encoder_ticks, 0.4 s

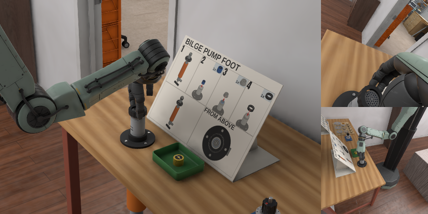R joints 39 16 91 35 -91 -63, 558 -226 112, 1 1 -100, 87 49 1, 48, tips 19 23 149, 30 90 150, 8 90 150, -13 51 68. Torso joints 779. Base. Camera -750 -735 918, 82 28 -50, 33 -94 3
2491,2231,3089,2444,1008,1336,48,19,23,149,30,90,150,8,90,150,-13,51,68,779,0,0,2048

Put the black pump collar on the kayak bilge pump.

2493,2233,3086,2444,1009,1334,34,20,41,146,29,81,149,8,81,148,-13,50,68,779,0,0,2048
